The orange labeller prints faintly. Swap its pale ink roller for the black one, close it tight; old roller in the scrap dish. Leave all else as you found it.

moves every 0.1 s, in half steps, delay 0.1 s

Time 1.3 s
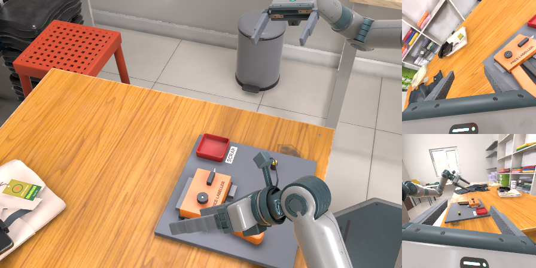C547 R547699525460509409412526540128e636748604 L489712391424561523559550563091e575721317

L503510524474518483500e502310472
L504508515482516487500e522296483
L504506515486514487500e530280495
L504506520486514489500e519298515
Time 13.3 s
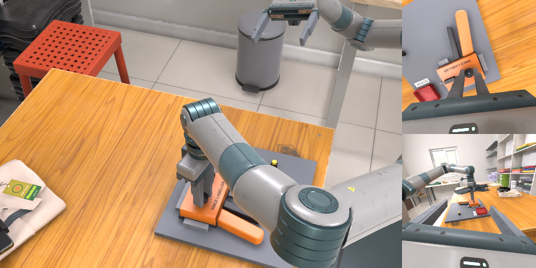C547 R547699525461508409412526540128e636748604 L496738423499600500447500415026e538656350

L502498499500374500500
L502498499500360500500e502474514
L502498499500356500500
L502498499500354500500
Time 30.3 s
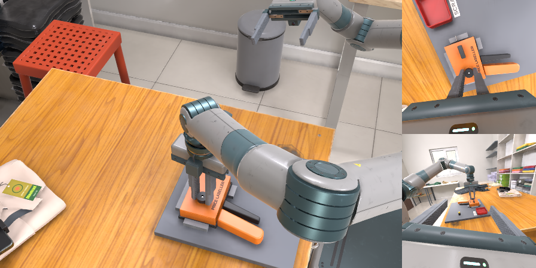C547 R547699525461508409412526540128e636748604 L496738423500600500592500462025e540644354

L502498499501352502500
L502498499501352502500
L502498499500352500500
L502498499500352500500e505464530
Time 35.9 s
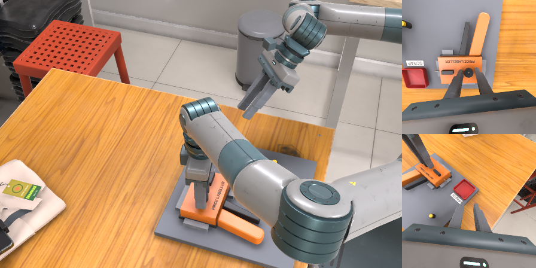C547 R523728483445582483473502596028e574708570 L496738423500600500464500407036e538653350

R499508496
R502502499502502499500
hold
hold
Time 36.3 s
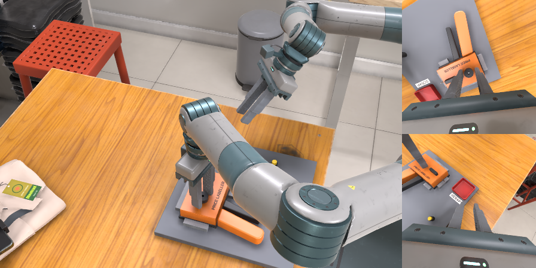C547 R523729483446583486476500597028e572705569 L496738423500600500443500418036e538654350

hold
hold
hold
R502496501 L503496503
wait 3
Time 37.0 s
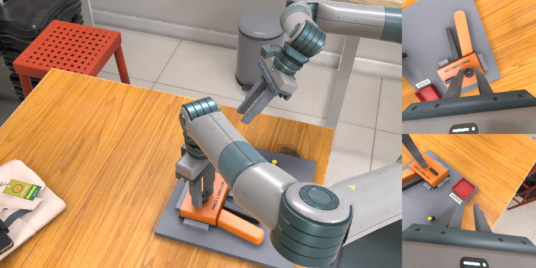C547 R523729483446583487476500597028e572705569 L496738423500600500443500418036e538654350

L502498501501502502480
hold
hold
hold
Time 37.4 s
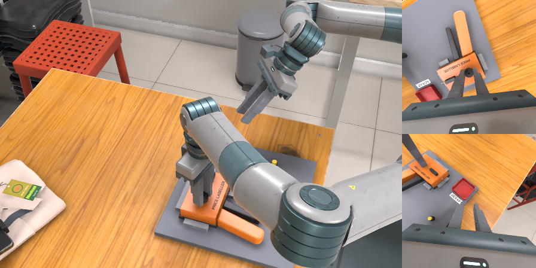C547 R523729483446583487476500597028e572705569 L496738423499600500442500419025e538654350

hold
L502498501500472500500
L502498501500430500500
L502498501500390500500
L502498501500368500500
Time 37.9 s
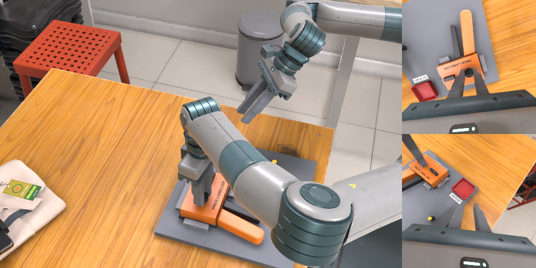C547 R523729483446583487476500597028e572705569 L496738423500600500458500409025e538654350

L502498501500358500500
L502498501500354500500e500476513
L502498501500352500500
L502498501500352500500
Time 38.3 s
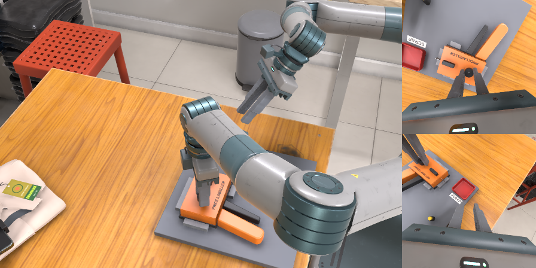C547 R523729483446583487476500597028e572705569 L496738423500600500540500408025e539648352

L502498501501352502500e502478514
L502498501501354502500
L502498501501354502500
L502498501501352502500
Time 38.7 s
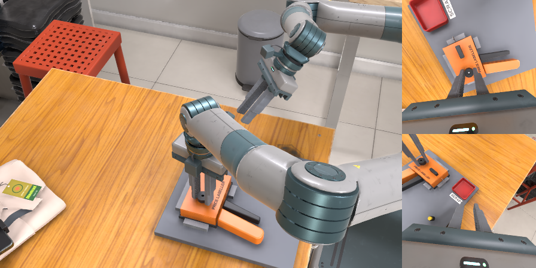C547 R523729483446583487476500597028e572705569 L496738423500600500589500454025e540645354

L502498501501352502500e504470520
L502498501501352502500
L502498501501352502500
L502498501501352502500
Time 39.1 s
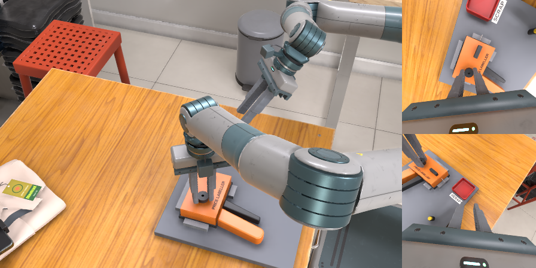C547 R523729483446583487476500597028e572705569 L497738423500600500595500530025e541640356

L501498502501352502500e506464527
L501498502501352502500
L501498502501352502500
R502498501 L501498502501352502500
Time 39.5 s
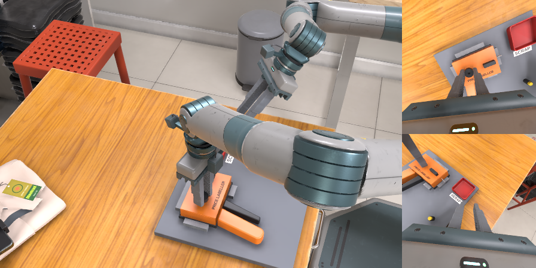C547 R523729483446583487476500597028e572705569 L497738423500600500537500593025e543633361

L501496502501354502500
L501496502501354502500e510456547
L501496502501354502500
L500496500501356502500e506474534
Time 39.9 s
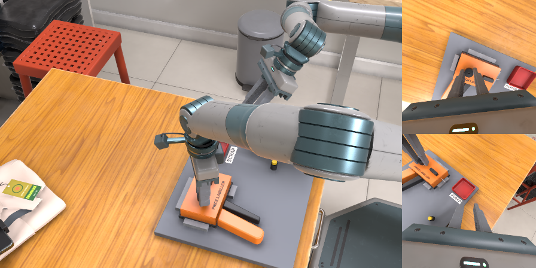C547 R523729483446583487476500597028e572705569 L497738423500600500461500592025e545626368

L502496499501358502500e501490516
L502496499501358502500e498500507
L502496499501358502500e497500505
L502498501500356500500
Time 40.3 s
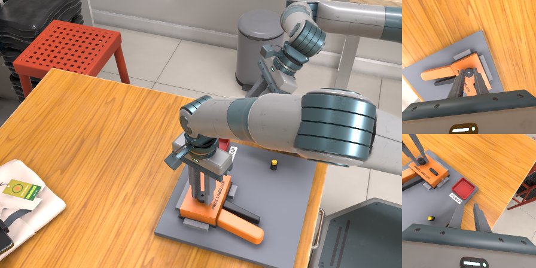C547 R523729483446583487476500597028e572705569 L496738423500600500413499549025e545624370

L502498501500374500500e499480534
L502498501500414500500
hold
L502498499500482500500
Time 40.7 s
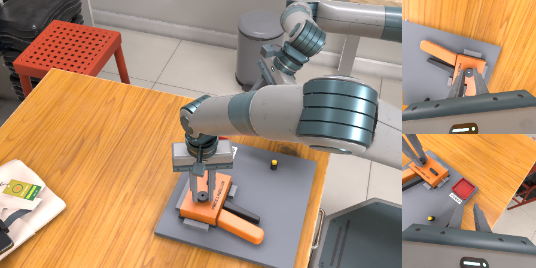C547 R523729483446583486476500597028e572705569 L496738423499600500401499490025e546621373

hold
hold
hold
L502496501500500500511
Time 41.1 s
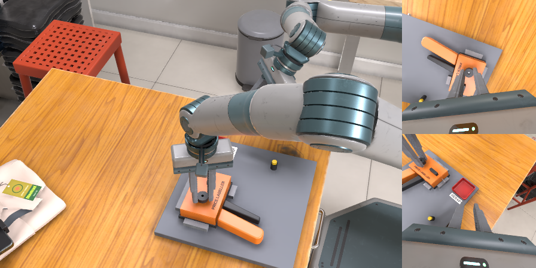C547 R523729483446583487476500597028e572705569 L496738423500600500401500485025e546620374

hold
hold
L502498501
L504498501500518500500e490524480
L505500503500554500500e477568436
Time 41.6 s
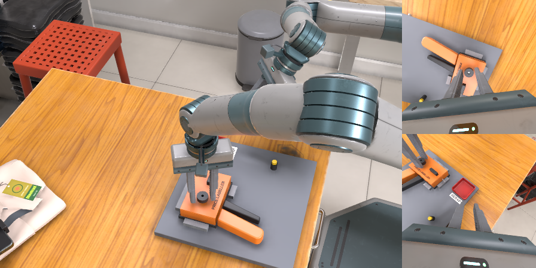C547 R523729483446583487476500597028e572705569 L496737423500600500401500485036e546620374

L502498501498592501500e470596411
L499498498498616501500
L499496496499608502500
L500496500501574502500
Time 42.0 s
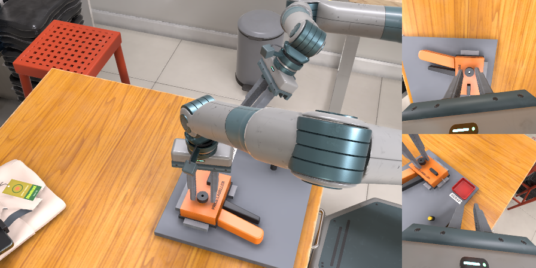C547 R523729483446583487476500597028e572705569 L497738423500600500403500522036e543631363

L502496501500540500500
hold
L502498499
Le496510499
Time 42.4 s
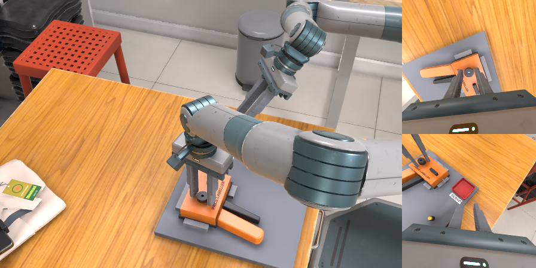C547 R523729483445583486476500597028e573705569 L496737423500600500415500552036e542635360

hold
hold
hold
L502498501500500500480
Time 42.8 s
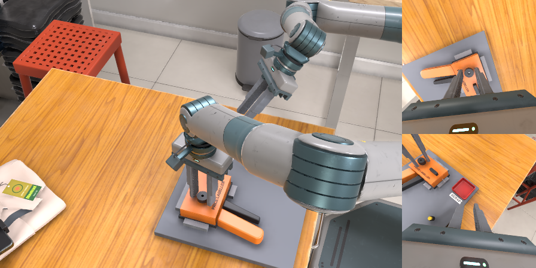C547 R523729483446583487476500597028e572705569 L496738423500600500415500553036e542636359

hold
hold
hold
L502498501501488502500
